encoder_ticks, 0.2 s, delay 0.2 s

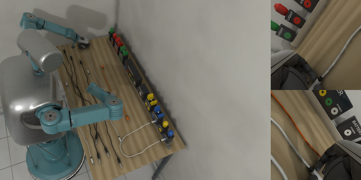R joints 97 9 -118 109 43 -87 108, 456 -42 -3, 0 -21 -98, 100 0 0, 4, tips 17 33 106, 18 60 108, 7 44 74. L joints 64 90 -84 100 49 -30 34, 455 549 -3, 0 21 -98, -100 0 0, 4, tips 18 -33 106, 18 -60 108, 7 -44 75. Torso joints 249. Base. Camera 129 -806 1295, 33 50 -80, 90 -42 11
3149,2154,710,3291,2541,1059,3279,4,17,33,106,18,60,108,7,44,74,2777,3068,1091,3181,2608,1712,2429,4,18,-33,106,18,-60,108,7,-44,75,249,0,0,2048

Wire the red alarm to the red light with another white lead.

3141,2157,714,3289,2535,1056,3274,0,17,36,106,18,54,108,6,44,73,2776,3065,1090,3178,2606,1712,2431,0,18,-37,106,19,-54,108,7,-44,75,248,0,0,2048
